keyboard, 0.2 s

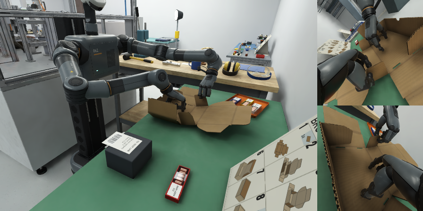R 106 437 821, 0 100 1, 99 0 15, 45, tips 17 5 123, 27 89 124, 6 44 75, -13 40 67. L 263 392 889, 3 99 -13, 51 9 85, 0, tips 17 -34 108, 24 -51 109, 6 -44 75, -13 -40 67. Base. Camera 1275, 1 44 90, 100 -3 0

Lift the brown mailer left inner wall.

R> x15 L> thumb 1 -2 -3 index 0 4 -4 middle 0 0 -1 ring 0 0 -1
